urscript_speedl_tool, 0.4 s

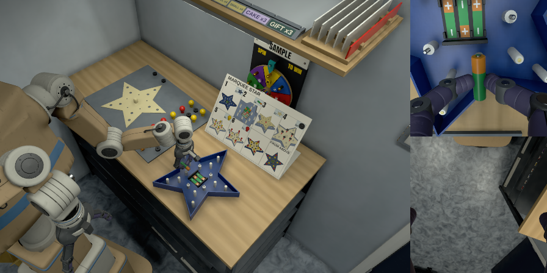R -266 741 279, 0 100 0, 41 0 91, 126, tips 0 -74 146, 0 74 147. L -72 1087 741, -1 100 1, -70 0 -71, 7, tips 0 13 144, 0 -11 144. Base. Camera 1158, 1 77 64, 100 -1 0

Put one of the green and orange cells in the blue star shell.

speedl(in_tool([-0.001, 0.000, 0.000, 0.00, 0.00, 0.00]), a=5) # right
rq_move(0) # right
set_thumb([0.000, 0.000, 0.000]) # right
set_index([0.000, 0.000, 0.000]) # right
speedl(in_tool([0.114, 0.006, 0.068, 0.00, 0.00, -0.02]), a=5) # left
rq_move(255) # left
set_thumb([0.000, 0.000, 0.000]) # left
set_index([0.000, 0.000, 0.000]) # left
set_base([0.000, 0.000, 0.000])
